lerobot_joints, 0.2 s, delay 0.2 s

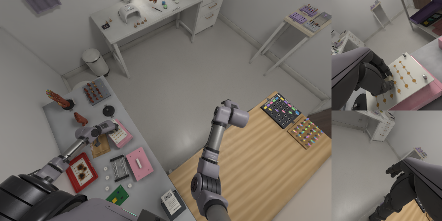R joints 20 -12 81 -12 -64 2, 597 -185 315, 0 0 -100, 100 0 0, 96, tips 15 -12 123, 26 105 124, 5 106 125, -16 106 122, -40 102 103. L joints -28 35 88 69 -31 -52, 263 435 127, 1 0 -100, -89 45 -1, 9, tips 15 -34 124, 21 -59 126, 5 -58 124, -12 -43 56, -28 -40 51. Torso joints 745. Base. Camera 212 21 1052, 34 14 -93, 38 -93 0
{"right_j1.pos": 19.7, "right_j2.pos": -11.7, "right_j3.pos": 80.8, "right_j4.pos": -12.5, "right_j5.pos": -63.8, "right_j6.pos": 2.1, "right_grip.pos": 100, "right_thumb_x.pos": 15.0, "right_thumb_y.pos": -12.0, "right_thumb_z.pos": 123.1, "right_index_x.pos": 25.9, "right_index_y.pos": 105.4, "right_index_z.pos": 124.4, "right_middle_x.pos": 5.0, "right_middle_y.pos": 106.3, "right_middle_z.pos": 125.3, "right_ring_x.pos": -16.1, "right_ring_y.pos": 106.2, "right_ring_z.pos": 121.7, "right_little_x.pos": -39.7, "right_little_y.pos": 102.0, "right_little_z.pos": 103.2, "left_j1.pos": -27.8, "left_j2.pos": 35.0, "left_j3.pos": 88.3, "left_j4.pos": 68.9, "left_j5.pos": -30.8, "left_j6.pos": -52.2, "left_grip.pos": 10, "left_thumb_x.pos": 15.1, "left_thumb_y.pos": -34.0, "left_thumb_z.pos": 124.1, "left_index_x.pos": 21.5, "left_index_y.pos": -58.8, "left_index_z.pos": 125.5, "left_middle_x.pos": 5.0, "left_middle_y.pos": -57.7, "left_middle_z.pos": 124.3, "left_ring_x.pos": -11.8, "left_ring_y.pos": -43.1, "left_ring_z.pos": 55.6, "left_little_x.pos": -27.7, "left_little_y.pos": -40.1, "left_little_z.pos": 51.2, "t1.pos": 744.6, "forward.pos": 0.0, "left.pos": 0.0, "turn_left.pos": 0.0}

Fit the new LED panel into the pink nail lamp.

{"right_j1.pos": 19.7, "right_j2.pos": -11.7, "right_j3.pos": 80.8, "right_j4.pos": -12.5, "right_j5.pos": -63.7, "right_j6.pos": 2.1, "right_grip.pos": 100, "right_thumb_x.pos": 15.0, "right_thumb_y.pos": -12.0, "right_thumb_z.pos": 123.1, "right_index_x.pos": 25.9, "right_index_y.pos": 105.4, "right_index_z.pos": 124.4, "right_middle_x.pos": 5.0, "right_middle_y.pos": 106.3, "right_middle_z.pos": 125.3, "right_ring_x.pos": -16.1, "right_ring_y.pos": 106.2, "right_ring_z.pos": 121.8, "right_little_x.pos": -39.7, "right_little_y.pos": 102.0, "right_little_z.pos": 103.2, "left_j1.pos": -27.5, "left_j2.pos": 35.3, "left_j3.pos": 87.8, "left_j4.pos": 69.6, "left_j5.pos": -30.9, "left_j6.pos": -52.7, "left_grip.pos": 0, "left_thumb_x.pos": 16.0, "left_thumb_y.pos": -47.2, "left_thumb_z.pos": 120.0, "left_index_x.pos": 21.0, "left_index_y.pos": -53.1, "left_index_z.pos": 123.4, "left_middle_x.pos": 5.0, "left_middle_y.pos": -50.2, "left_middle_z.pos": 120.9, "left_ring_x.pos": -11.7, "left_ring_y.pos": -43.1, "left_ring_z.pos": 55.6, "left_little_x.pos": -27.5, "left_little_y.pos": -40.2, "left_little_z.pos": 51.2, "t1.pos": 744.7, "forward.pos": 0.0, "left.pos": 0.1, "turn_left.pos": 0.0}
